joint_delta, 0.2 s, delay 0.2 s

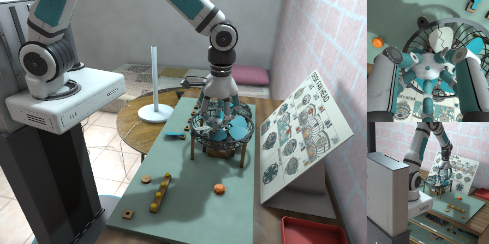R joints -17 23 107 0 50 -46, 544 152 167, -1 0 -100, 45 89 0, 43, tips 0 -28 145, 29 -9 146, 18 24 146, -18 24 146, -29 -10 146. Torso joints 674. Base. Camera 731 -505 567, -35 78 -52, 91 41 0

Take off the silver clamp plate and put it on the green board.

R618468562500467529485t500503499i492503497m496495497r504495497l507503497 B500500500
